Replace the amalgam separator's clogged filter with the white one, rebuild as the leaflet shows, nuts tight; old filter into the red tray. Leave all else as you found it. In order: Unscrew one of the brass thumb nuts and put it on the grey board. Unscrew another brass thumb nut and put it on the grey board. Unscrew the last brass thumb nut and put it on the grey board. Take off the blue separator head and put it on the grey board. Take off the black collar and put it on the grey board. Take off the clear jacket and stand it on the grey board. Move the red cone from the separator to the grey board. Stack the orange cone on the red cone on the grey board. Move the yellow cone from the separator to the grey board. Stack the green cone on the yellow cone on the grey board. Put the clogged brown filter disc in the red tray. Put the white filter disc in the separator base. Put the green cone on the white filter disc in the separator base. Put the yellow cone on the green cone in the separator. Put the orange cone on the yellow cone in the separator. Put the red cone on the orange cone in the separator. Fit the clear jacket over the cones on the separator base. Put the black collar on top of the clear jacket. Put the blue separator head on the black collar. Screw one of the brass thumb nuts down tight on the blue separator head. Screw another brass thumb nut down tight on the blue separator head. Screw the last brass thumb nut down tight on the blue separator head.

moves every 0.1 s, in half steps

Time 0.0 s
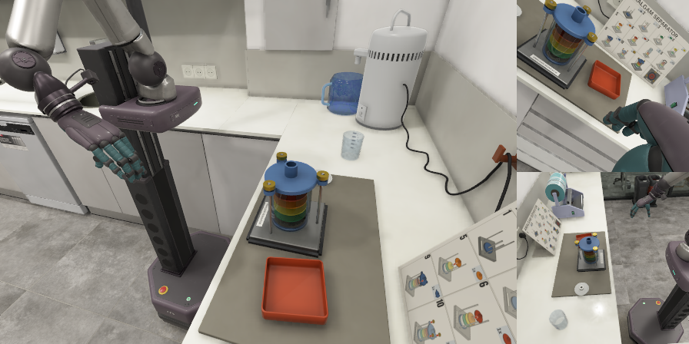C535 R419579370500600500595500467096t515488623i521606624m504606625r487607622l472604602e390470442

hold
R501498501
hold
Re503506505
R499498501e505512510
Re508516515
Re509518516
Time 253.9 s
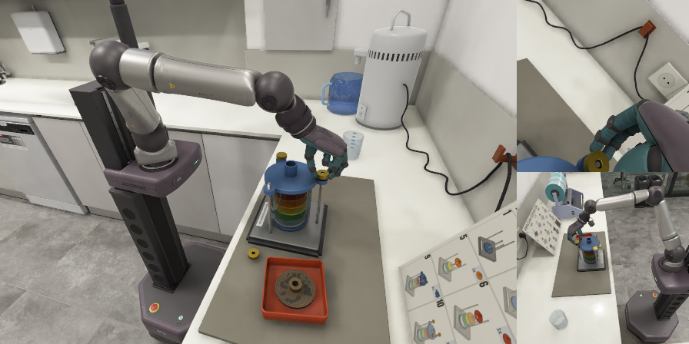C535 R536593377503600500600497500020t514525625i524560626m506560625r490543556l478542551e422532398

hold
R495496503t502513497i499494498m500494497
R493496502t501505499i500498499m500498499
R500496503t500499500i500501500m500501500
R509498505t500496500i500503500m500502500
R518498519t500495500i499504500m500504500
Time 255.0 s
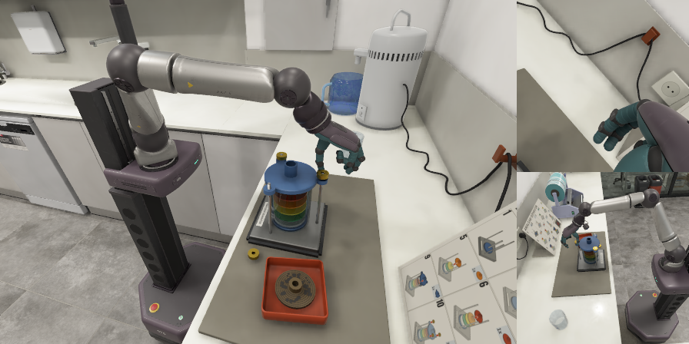C535 R545593381502600500600498500047t519512624i524574626m506574626r490541562l478540556e430534398

R509500451t498506500r500500502l500500502
R484500446t493506500r500500502
R461500457t490502500r500500502
R445500478t490495500r500500502l501500501
R445502510t493489501
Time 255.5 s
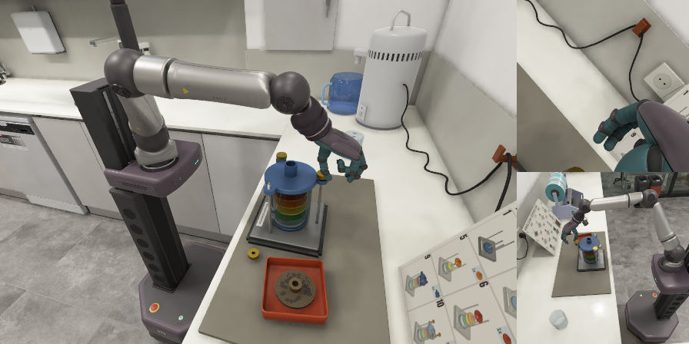C535 R541593373502600500600498499034t512525623i524574626m506574626r490541565l479540559e429536396

R458502535t498487502r500500501
R484500548t501491501r500499501l500499501e484484512
R510500546t503495501
R530500532t504502500
R542498516t503506500
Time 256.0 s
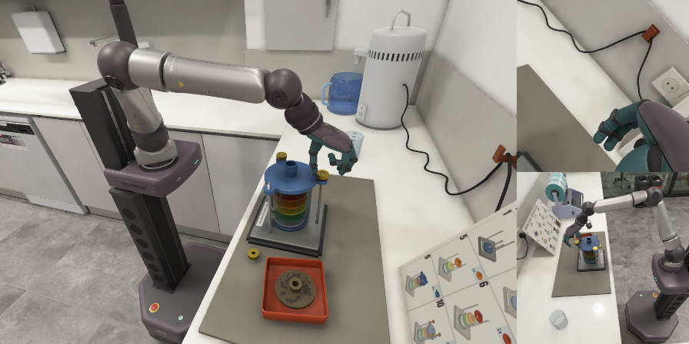C535 R541593382502600500600498500047t514511625i524574626m506574626r490540566l478539560e426532398

R542498489t503509500
R535500467t501510500
R511500451t498509499
R486500447t495505499
R460500461t494501500
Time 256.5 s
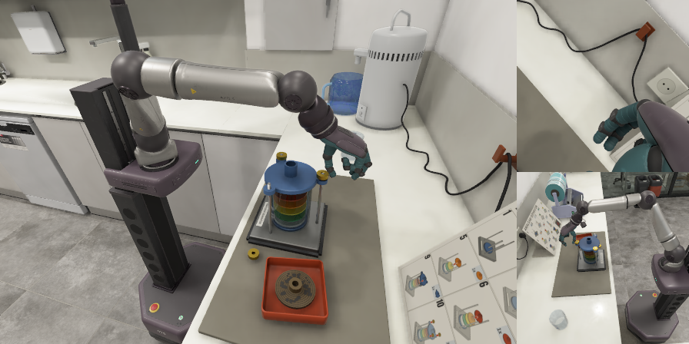C535 R546593375502600500600498500031t517527623i524574626m506574626r490540566l478539560e432537396

R447500482t495496501
R448500510t497492501
R459500534t500490501
R484500548t503490501
R509500553t505493501
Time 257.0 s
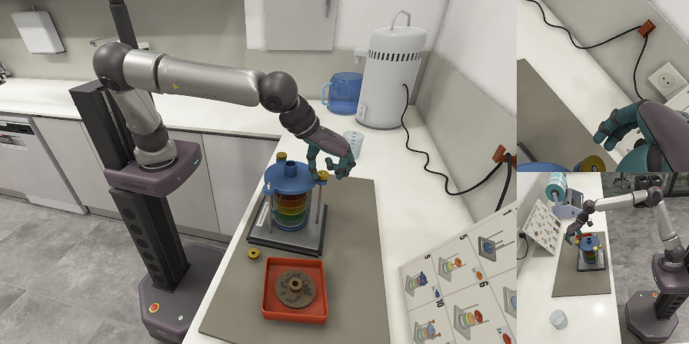C535 R538593378503600500600497500042t510516624i524574626m506574626r490540566l478539560e424533397

R535500545t507497501
R553498531t506502500
R555498495t504505500
R543500461t501505500
R511500437t499504500
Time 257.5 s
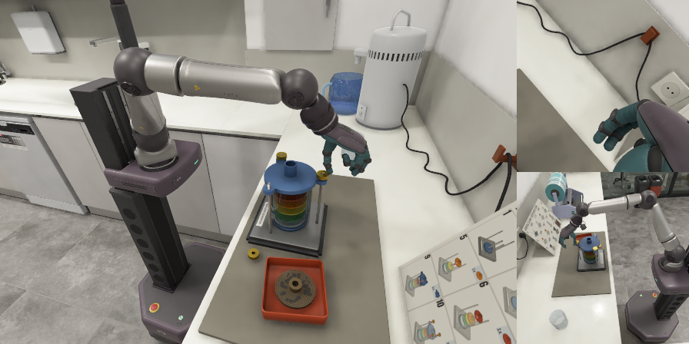C535 R548594380502600500600498500041t517517625i524574626m506574626r490540566l478539560e433536398

R479498436
R449498455e460500478
R432498483t499500500e441484491
R435498519t499500500
R449498543
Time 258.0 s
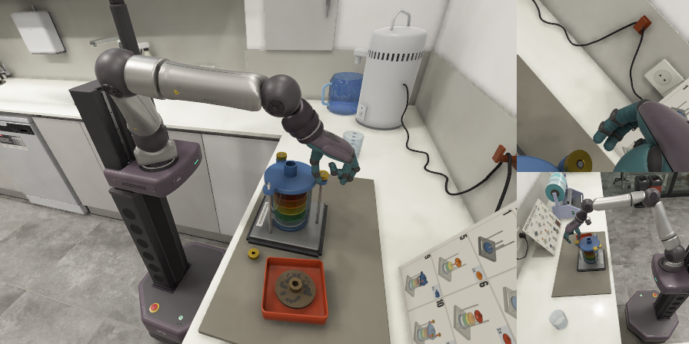C535 R539594372502600500600498500038t515520625i524574626m506574626r490540566l478539560e425535395

R471498541
R487500523
hold
hold
hold
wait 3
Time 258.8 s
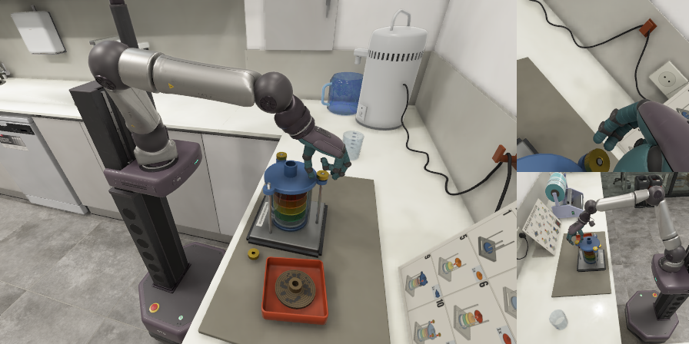C535 R535594377502600500600498500038t515520625i524574626m506574626r490540566l478539560e422532398

R497498503
hold
hold
R506498502
R514498505
R522498517
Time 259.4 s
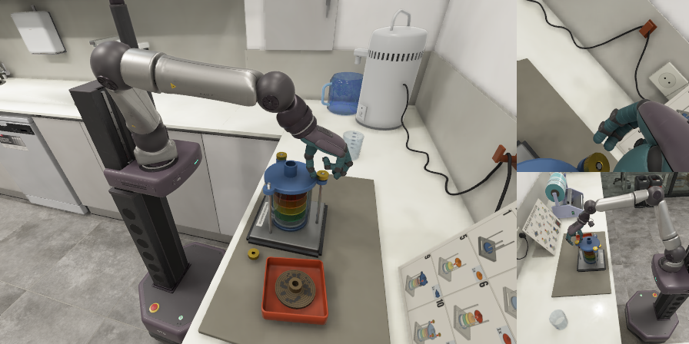C535 R536594378502600500600498500038t515520625i524574626m506574626r490540566l478539560e422532398

R526498531
R534498531
R545498519
R546500490t501506499
R536500468t500507499
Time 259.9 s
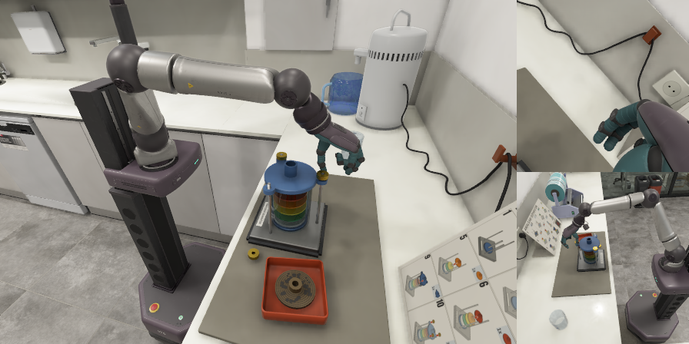C535 R545594381502600500600498500040t518519625i524574626m506574626r490540566l478539560e430534398

R510498453t498506499
R483498450
R460498464t496500500
R447500485t496496501
R443500513t497492501
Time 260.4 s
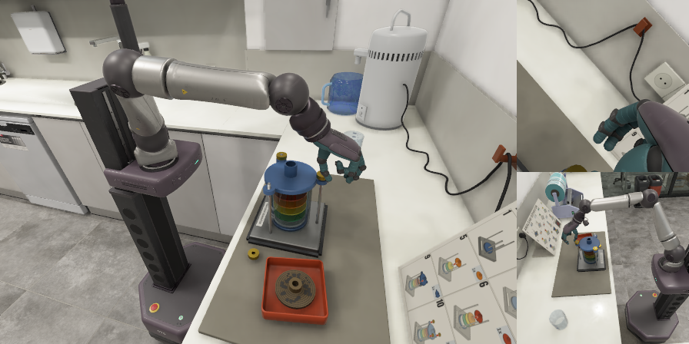C535 R541593373502600500600498499030t512528623i524574626m506574626r490540566l478539560e428536395

R447500533t500490502
R464500535t503490501
Rt505494501
R493500507t502499500
Rt501502500
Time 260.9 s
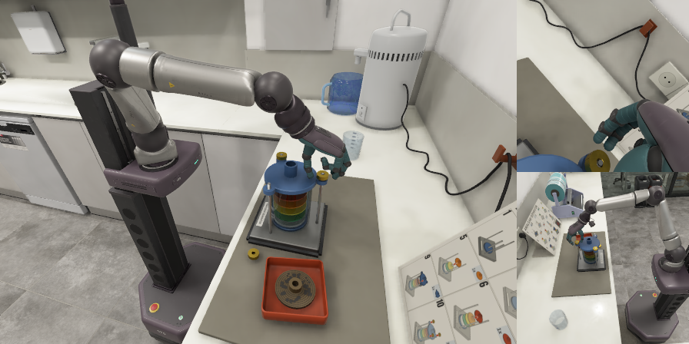C535 R535594378502600500600498500041t515518625i524574626m506574626r490540566l478539560e422531398

hold
hold
R497496500
R497496497499494499500
R497498497499464499500e500540452
R496500499500430500500
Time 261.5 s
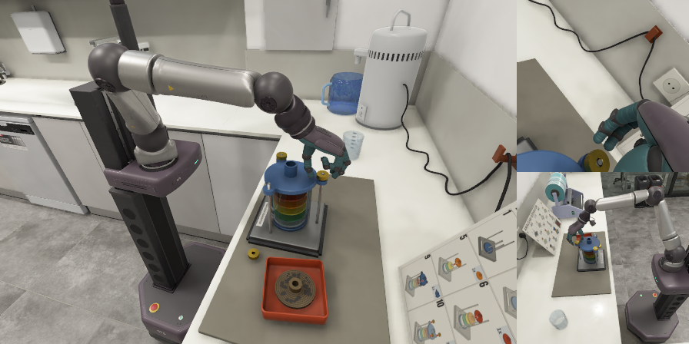C535 R535593378503600500599498511039t515519625i524574626m506574626r490540566l478539560e421533396

R497500497500404500500
R497498497501398499500
R499500501501410499500
R497500503501432499500
R497500503500460500500
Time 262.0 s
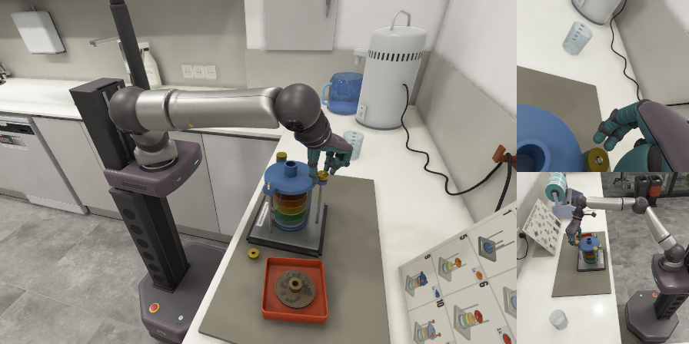C535 R535594377503600502572497569039t515520625i524574626m506574626r490540566l478539560e432552382

hold
hold
R499498501
hold
R499498501500498500500t500505500i500494500m500494500
hold
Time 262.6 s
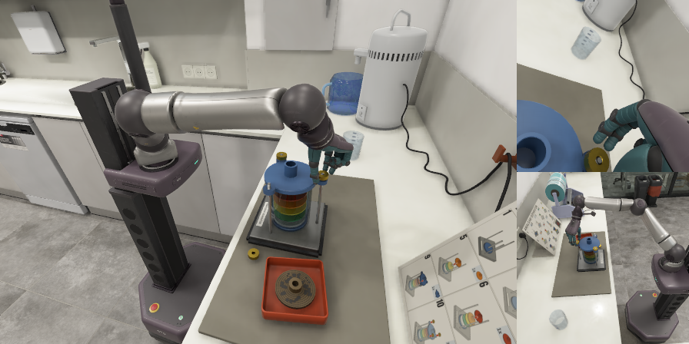C535 R535594377502600502569497572037t515521625i524572626m506573626r490540566l478539560e435554382

Rt500505500i500493500m500494500
Rt500505500i500493500m500494500
Rt500505500i500493500m500494500
Rt500505500i499498500m500494500
Rt500503499i499496499m500497499
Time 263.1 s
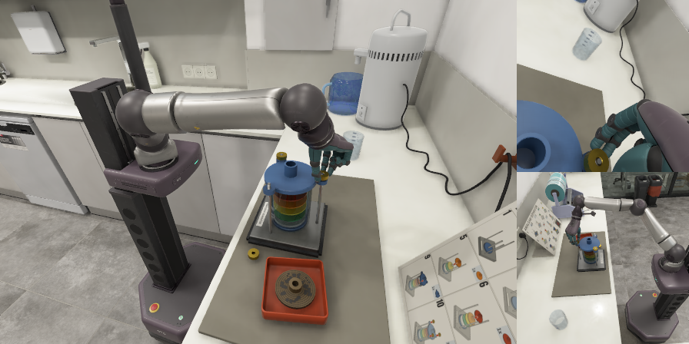C535 R535593377502600502568497573023t515526625i524565626m507564627r490540566l478539560e435554382

Rt501510497i499493498m500495497r500500498l501501498
R497500500500508500500t501516495i499490497m499492496r500500497
R497498500500542500500t501512497i499492498m499494497r500500497l501500497
R499498501500580500500r500500497l501500497
R497498503500608500500r500500497
R497498503500616500500t501513496i498491497m500494497r500500497l500500498
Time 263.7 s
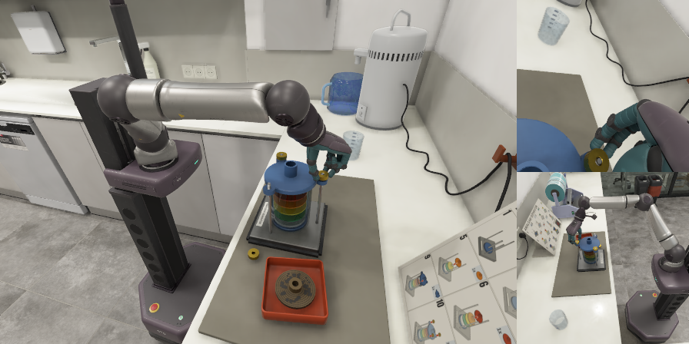C535 R535594377502600501591498542021t515527624i524564626m506564625r490540561l479540556e425544386

R497500503500618500500t501514496m500493497r500500497l500500498e471390611
R499500501499618499500t502516496i498491497m500492497l500500498
R497500503499618499500t502517495i498490497r500501497l500501498
R496498502499614499500l500501498
R497496500499598499500e546464605
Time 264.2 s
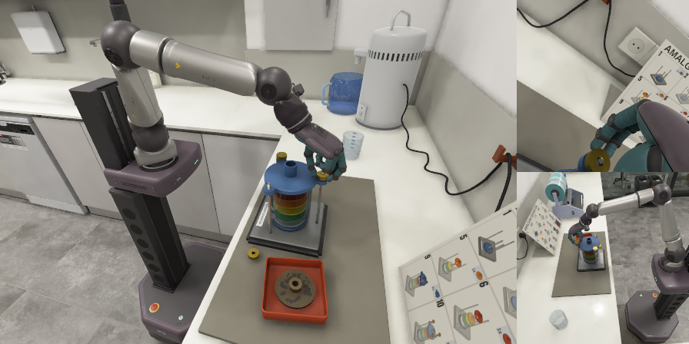C535 R535594378502600500590498456020t514528624i524563626m506564625r490541557l479540552e426523414

R497496500499578499500
R497496500497550500500r500502499l500501499
hold
hold
hold
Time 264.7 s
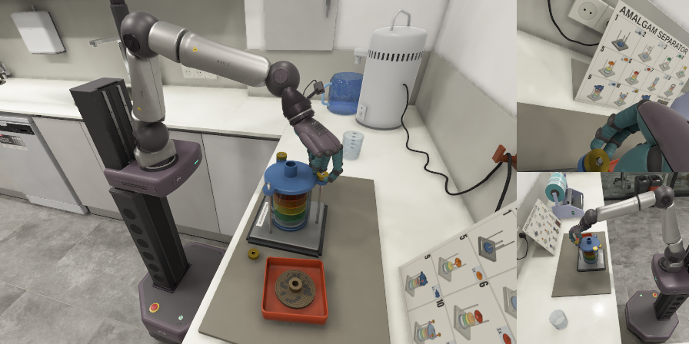C535 R535594377502600498568497427021t514528624i524563626m506564625r490543556l478541551e431521423

hold
R497498500500536500500
R497498500500572500500
R497498500500598500500
R497498500500602500500e579532519
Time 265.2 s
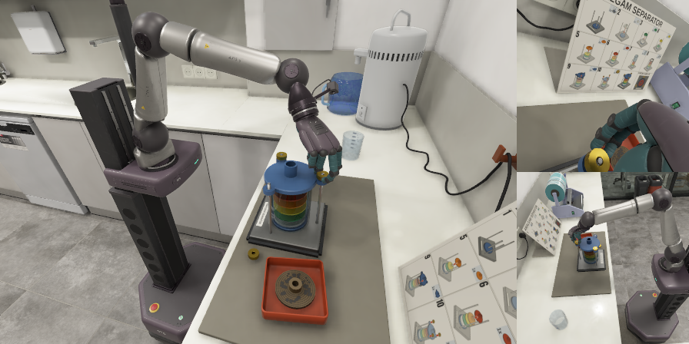C535 R535594377501600498541498409021t514528624i524563626m506564625r490543556l478542551e437522427

R497498500500588500500
R497498500499568501500t504516496r499501500
R496498502499540501500
hold
R496498502500506500500
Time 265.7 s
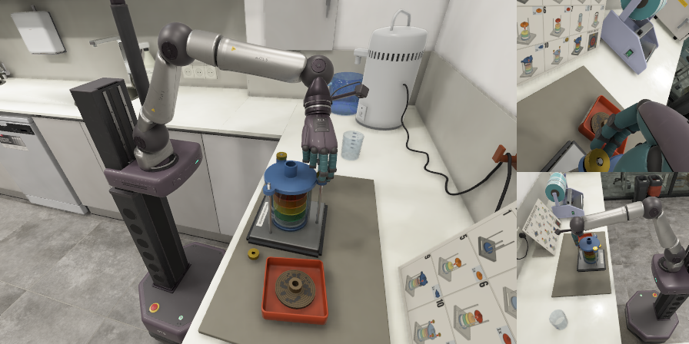C535 R535594377500600497495497400021t514528624i524563626m506564625r490543556l478542551e448528429

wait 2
R497498500t504513497i498493498m500493498
R497496500t501504499i499498499m500498499
Rt500499500i500501500m500501500
R496492502t500497500i500503500m500503500
R497476500t501495500i500505500m500505500
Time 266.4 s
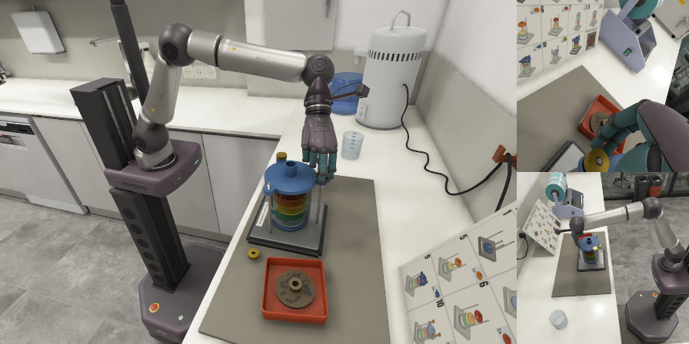C535 R535593377499600497494497400025t513526624i524565626m506566626r490543556l478542551e449528429

R497454500t501484500i500519499m500515499r500498503l500500503
R493424496500494500500t501487500i500517499m500514499r500499503l500499503
R485402492500488500500t501491500i500511500r500498506l501498506
R471404488501476499500i499502500r500499503l501499503
R458422481501464499500r500500502l500500503
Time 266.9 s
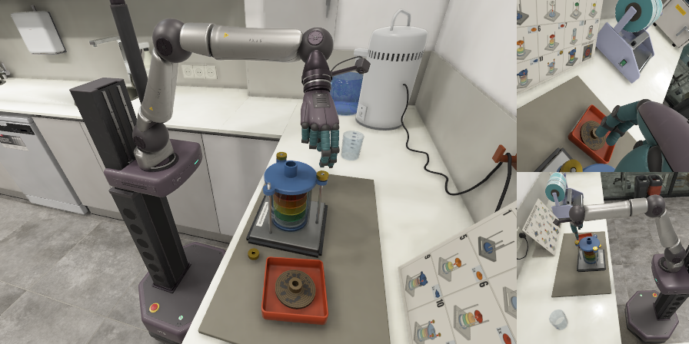C535 R533578377500600497501497400055t515512624i524583626m506582625r490541562l478540556e444525430

R450450475500456500500r500500502l500500502
R449472473500454500500
R449490473500452500500r500500502
R449498473500454500500r500500502l501500501
R448502475499454499500
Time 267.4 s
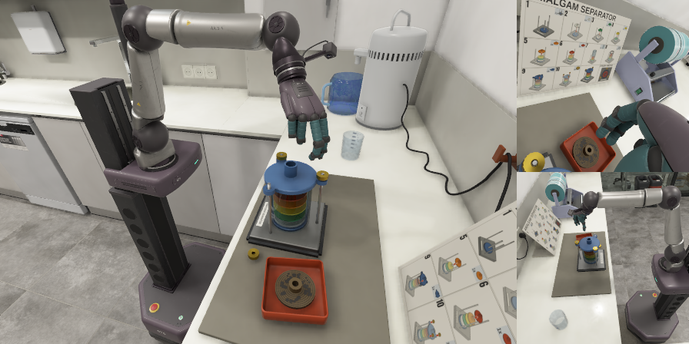C535 R524571372500600498532497405056t515511624i523582625m506582625r490541564l478540558e428518431

R449504473499454499500
R449508476500452500500r500499501l500499501
R449512473500452500500
R449516473500454500500
R449522473500454500500e458496492
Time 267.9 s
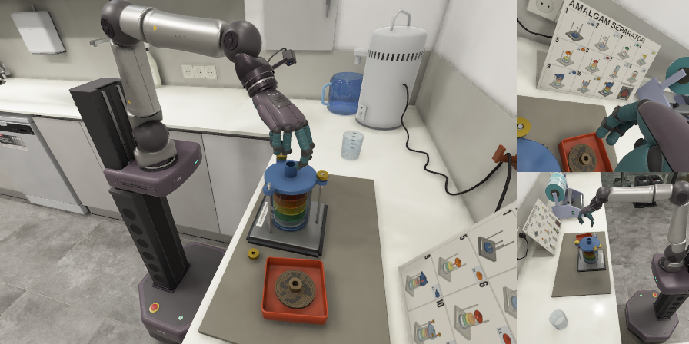C535 R512574365502600498566497425056t515511624i523582625m506582625r490540566l478539560e416515432

R449528476500454500500
R448534475500452500500
R448542475501452499500
R449554473501452499500
R450574475500452500500
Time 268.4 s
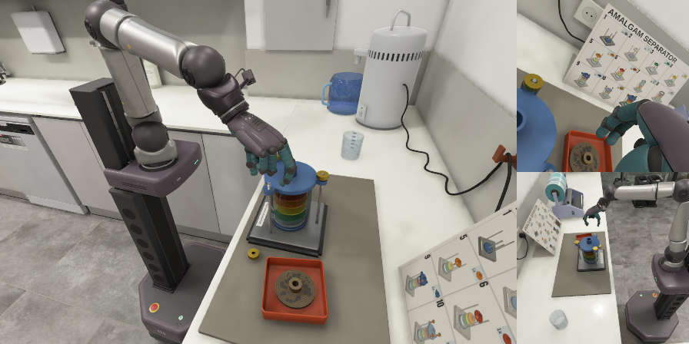C535 R502581360502600499586497449056t515511624i523582625m506582625r490540566l478539560e409515428

R452590476500454500500
R455610479500460500500
R462622482500466500500
R474630487499476499500
R483632493499484499500
